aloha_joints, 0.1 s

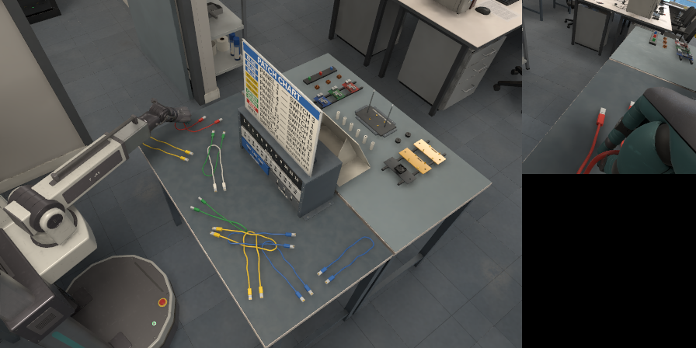R joints -9 86 113 4 -43 29, 762 156 98, 9 37 -92, 97 -24 0, 0, tips 12 42 122, 18 48 119, 7 34 71, -7 29 64, -17 31 57. Torso joints 704. Base. Camera 62 -990 1400, 44 40 -80, 67 -74 0
[-0.159, 1.493, 0.113, 0.071, -0.757, 0.501, 0.00, 0.012, 0.042, 0.122, 0.018, 0.048, 0.119, 0.007, 0.034, 0.071, -0.007, 0.029, 0.064, -0.017, 0.031, 0.057, 0.704, 0.000, 0.000, 0.000]

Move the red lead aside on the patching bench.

[-0.193, 1.419, 0.095, 0.014, -0.698, 0.553, 0.00, 0.020, 0.074, 0.104, 0.023, 0.023, 0.104, 0.007, 0.033, 0.070, -0.008, 0.029, 0.063, -0.016, 0.031, 0.057, 0.704, 0.000, 0.000, 0.000]
